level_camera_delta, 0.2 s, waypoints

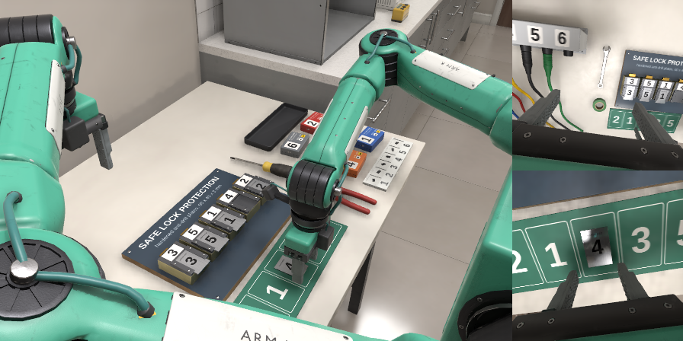R 99 696 604, 1 100 0, 49 -1 87, 60. L -272 422 530, 0 100 0, 56 0 83, 110. Camera 1532, 0 61 80, 100 0 0

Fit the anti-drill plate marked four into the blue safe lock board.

R502509504 L500500500500500500500
